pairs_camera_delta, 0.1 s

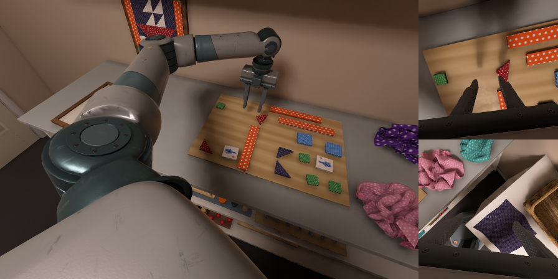R 539 289 155, 0 64 77, 32 73 -61, 128. L 183 -139 780, 0 64 77, 91 32 -27, 52. Base. Head 52 50. Camera 580, 0 -64 -77

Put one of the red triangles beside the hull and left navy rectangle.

R: position x=+0 y=+0 z=+0 | L: position x=+39 y=+12 z=-2 rotation rx=+0.0 ry=+6.4 rz=+7.7 | base forward=+0 left=+0 turn_left=+0.0 | head pan=-0.1 tilt=+0.0
